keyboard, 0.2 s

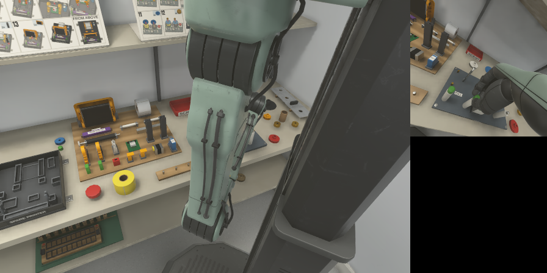R 109 640 729, 0 100 0, -24 0 97, 6, tips 20 43 148, 30 68 150, 8 69 149, -13 51 68. Base. Camera 747, 4 67 75, 100 -6 0

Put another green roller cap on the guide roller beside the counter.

> f5 x6
